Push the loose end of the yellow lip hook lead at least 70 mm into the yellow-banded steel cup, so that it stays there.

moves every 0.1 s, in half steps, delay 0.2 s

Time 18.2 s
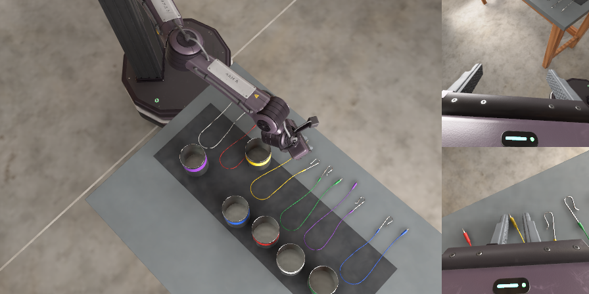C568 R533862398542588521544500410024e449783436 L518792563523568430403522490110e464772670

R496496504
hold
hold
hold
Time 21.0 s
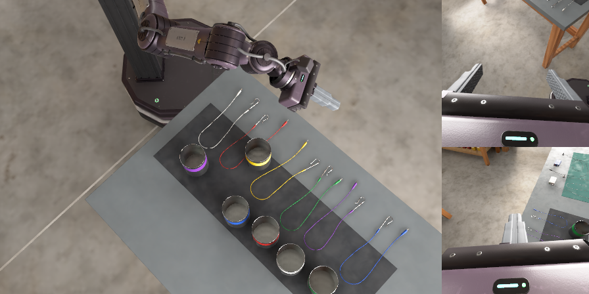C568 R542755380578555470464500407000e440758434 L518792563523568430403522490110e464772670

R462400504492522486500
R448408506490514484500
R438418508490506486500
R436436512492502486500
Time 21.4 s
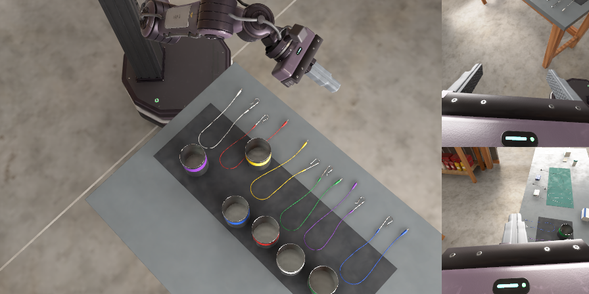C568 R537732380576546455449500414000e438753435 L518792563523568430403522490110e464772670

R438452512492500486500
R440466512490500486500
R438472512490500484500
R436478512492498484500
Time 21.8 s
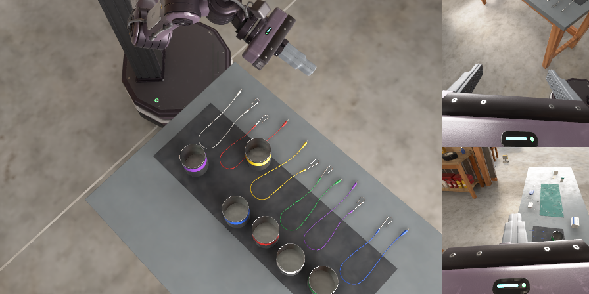C568 R523720382580535451448500415000e430758432 L518792563523568430403523490110e464772670

R436482512492498486500
R436486512490500486500
R440490512490500486500
R448492512494500488500
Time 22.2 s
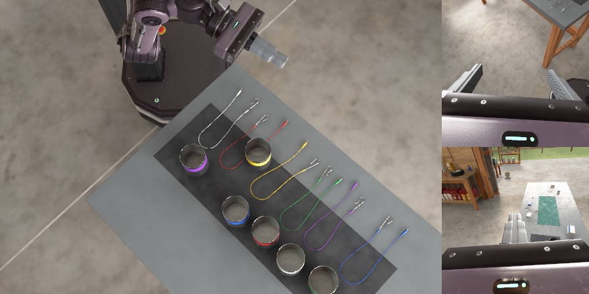C568 R509715384583522449448500415000e422768428 L518792563523568430403522490110e464772670

R460494510496500492500
R478494506
hold
hold
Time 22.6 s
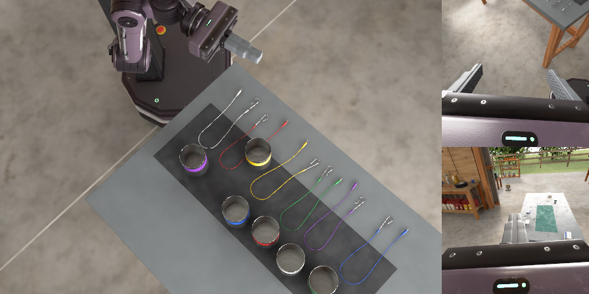C568 R499714386585512448448500415000e417774427 L518792563523568430403522490110e464772670

hold
hold
hold
R496498502
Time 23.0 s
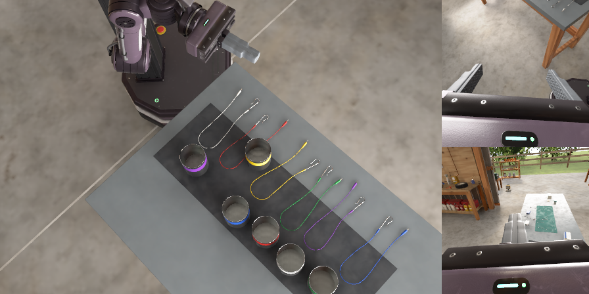C568 R499714386585513448448500415000e417774427 L518792563523568430403522490110e464772670

R496498502
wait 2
R508524504502494504510
R520552506504486510516
R530578508508482514500
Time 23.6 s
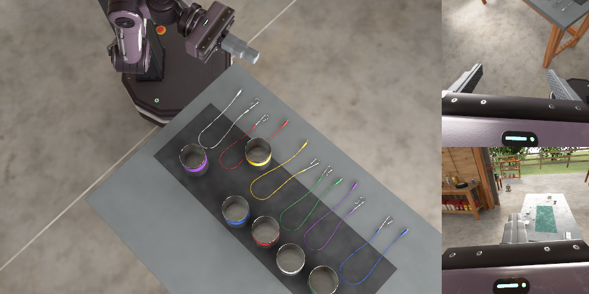C568 R500717386585514450449500414000e416775427 L518792563523568430403522490110e464772670

R536594510510478518524
R536600510508476520500
R534600512508474520513
R532600514506474520500e498516500 Le502500500
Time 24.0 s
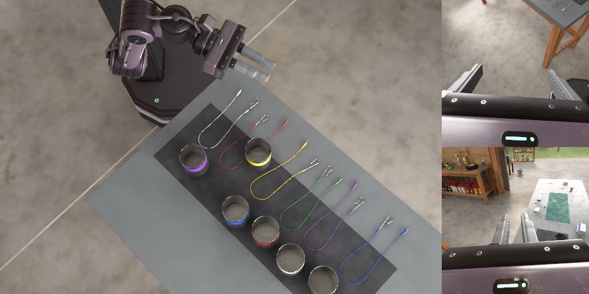C568 R508737387589528465464500407024e413779427 L518792563523568430403522490110e464772670

R530600512506476520508
R528600512506476520500
R526602514504476522500
R522602512502476522500
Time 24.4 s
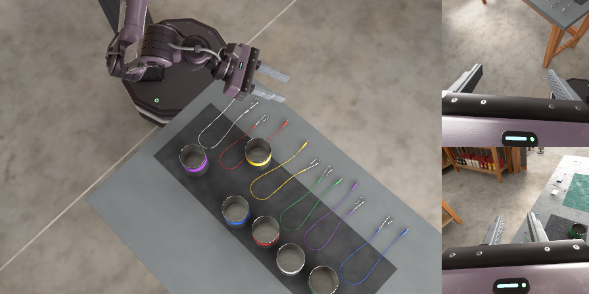C568 R516760389589544484482500402040e412782427 L518792563523568430403523490110e464772670

R522602512500476520500
R520602514500476518500
R518600512500476514500
R516600512500476512500
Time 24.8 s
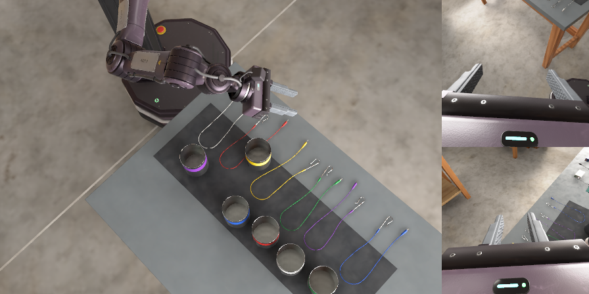C568 R522783392582557500501500400040e413781427 L518792563523568430403522490110e464772670

R514602510498476512500
R512600510498476514500
R512602510498476514500
R508602510494476516500
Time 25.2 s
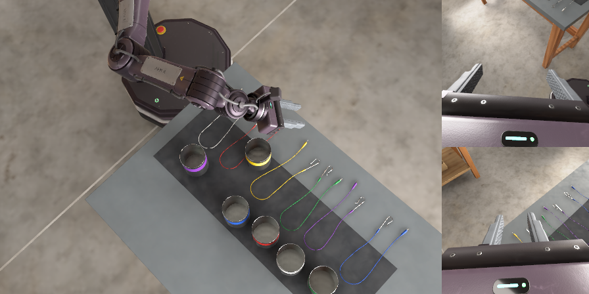C568 R526807394574566515520500402040e416779427 L518792563523568430403523490110e464772670

R504604508492476520500e558480506
R502604508492476522500e570476508
R500598506492478520500e576486516
R496584504492482516500e566500516
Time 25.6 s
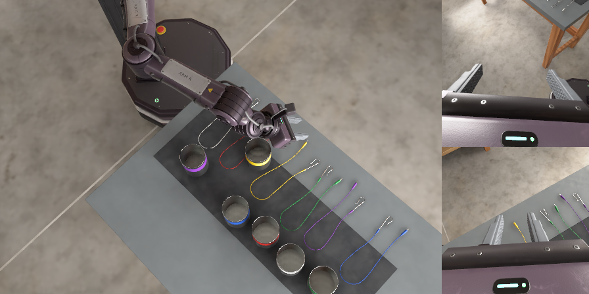C568 R528831395560576525538500408040e428775428 L518792563523568430403523490110e464772670

R494566504494486514500e556500516
R494532502496492508500e536498510
R496504502e514500504
Re508504502
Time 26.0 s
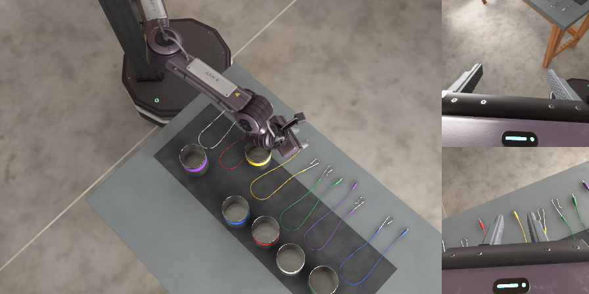C568 R527845395549583527548500412040e439775431 L518792563523568430403522490110e464772670

hold
hold
R512530510496500504484
R522560516494500510500
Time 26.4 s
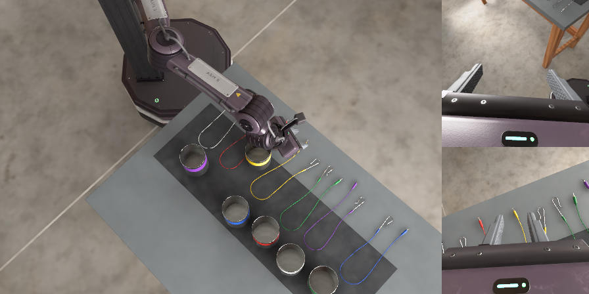C568 R527845395549583527548500412040e439775431 L518792563523568430403523490110e464772670

R522564516494500512500
R516554512494500510500
R506538508496500506500
R500520504
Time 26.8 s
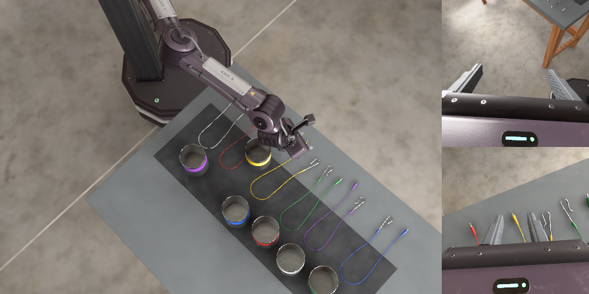C568 R532859398542588523548500413030e448779435 L518792563523568430403522490110e464772670

R498510502
R498506502
R500504504
R500504506
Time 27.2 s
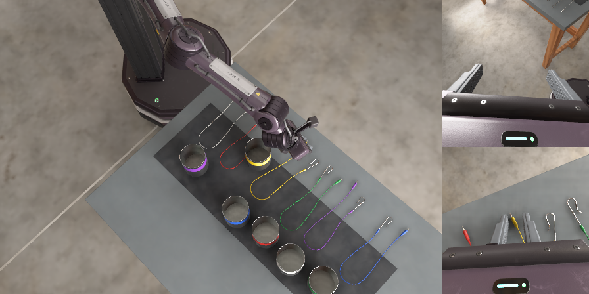C568 R533863398541588523548500412024e450781436 L518792563523568430403523490110e464772670

hold
hold
R498504504
hold
R498504504498500500476
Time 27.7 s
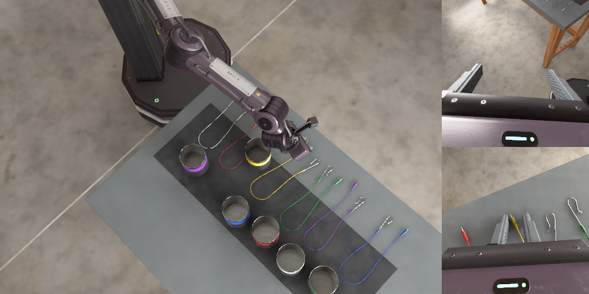C568 R533863398542588523548500412024e450781436 L518792563523568430403523490110e464772670

hold
hold
hold
hold
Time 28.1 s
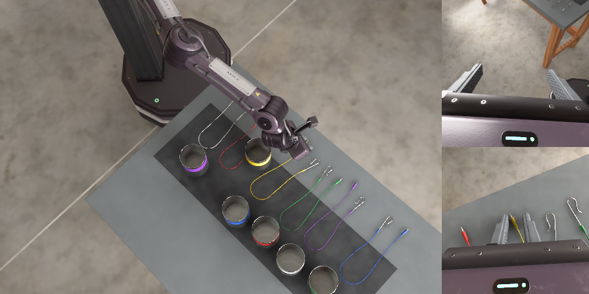C568 R532863399541588523548500412013e449781435 L517792563523568430403523490110e464772670

hold
R498504502500500500500
hold
hold
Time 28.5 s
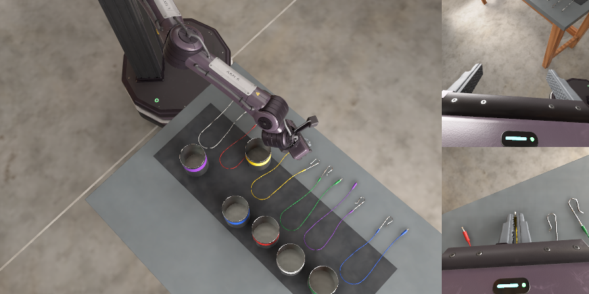C568 R533863399542588523548500412005e449781435 L518792563523568430403522490110e464772670

hold
R498476500
R500446498500502500500
R502416494504510492500
R502400492508520484500
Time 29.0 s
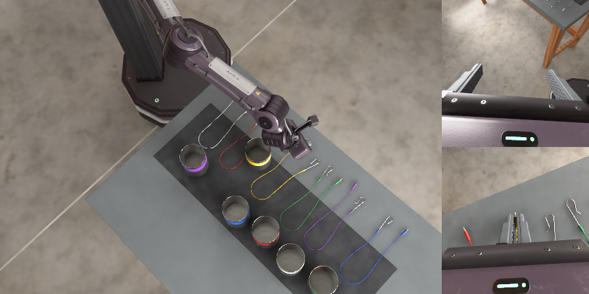C568 R533858398542588522548500412005e449778435 L518792563523568430403522490110e464772670

R502396488508524480500
R506396484508524478500
R510398482508524478500
R512398482506524478500
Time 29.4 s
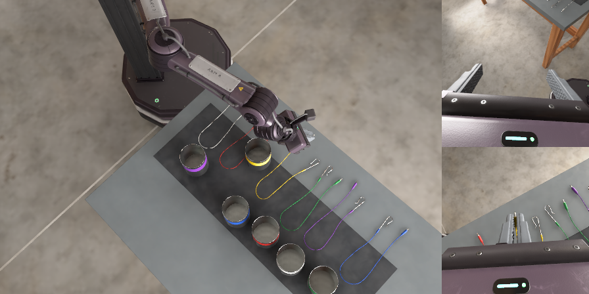C568 R534836395557580519532499405005e436775430 L517792563523568430403523490110e463772670

R512398482504524478500
R508398482504524478500
R508400480502524484500
R510400480500524490500
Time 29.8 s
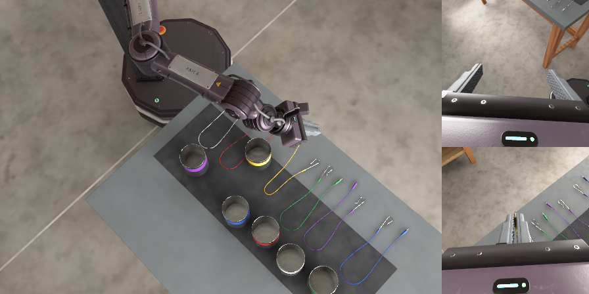C568 R537814390572568510514500401005e427775428 L518792563523568430403522490110e464772670

R512400482500526492500
R510402482500526492500
R508402482500524492500
R506400482498524492500e524464508
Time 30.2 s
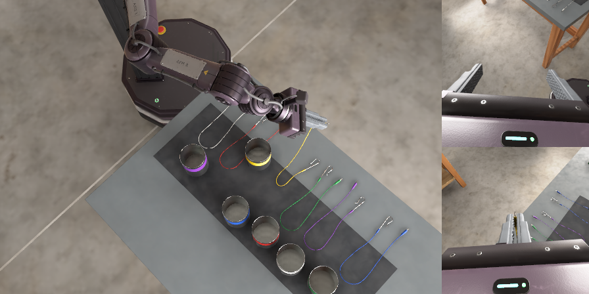C568 R540792385578563495494500400005e428772429 L518792563523568430403522490110e464772670

R504400486498524492500e520462510
R504398488498526492500
R502400492498526494500
R500398494496524494500
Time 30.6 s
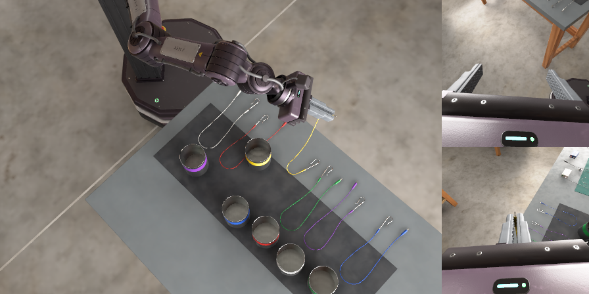C568 R541770381579558480476500403005e432764431 L518792563523568430403522490110e464772670

R496398496496524492500
R492396498496526492500
R478396502494526490500
R464398506492524486500
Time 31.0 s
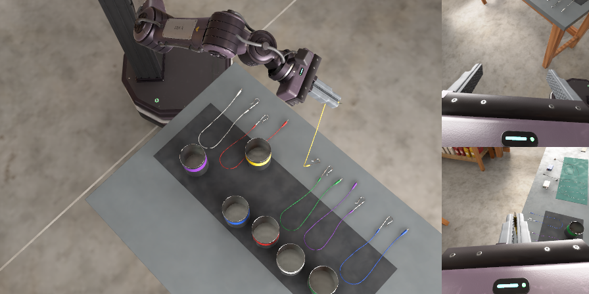C568 R541748379577553464458500409005e438754435 L518792563523568430403522490110e464772670

R450408508490514484500
R440418508490504484500
R436436510492500486500
R436452512492500486500
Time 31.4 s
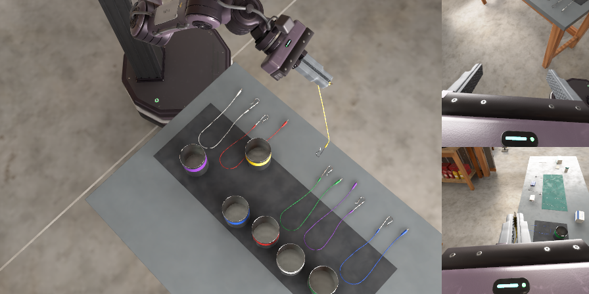C568 R531727380577542452448500415005e433753434 L518792563523568430403522490110e464772670

R438466512490500486500
R440472512490500486500
R438478514492498486500
R438484514492498486500
